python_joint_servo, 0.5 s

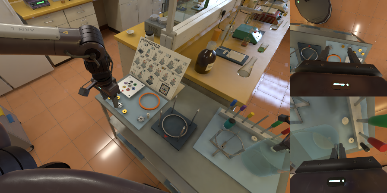R joints 81 59 -107 59 -66 9 42, 506 -505 115, 0 0 -100, 77 -63 0, 4. L joints 127 56 -133 116 -71 12 124, 428 276 273, 0 0 -100, 36 93 0, 61. Torso joints 825. Base. Camera 129 22 750, 60 19 -78, 29 -96 0
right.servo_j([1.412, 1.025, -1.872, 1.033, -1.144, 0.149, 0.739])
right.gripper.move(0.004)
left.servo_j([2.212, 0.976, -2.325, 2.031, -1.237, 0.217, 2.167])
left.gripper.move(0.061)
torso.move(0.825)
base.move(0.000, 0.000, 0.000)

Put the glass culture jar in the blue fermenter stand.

right.servo_j([1.482, 1.072, -1.850, 1.100, -1.226, 0.123, 0.741])
right.gripper.move(0.000)
left.servo_j([2.214, 0.981, -2.327, 2.035, -1.238, 0.214, 2.166])
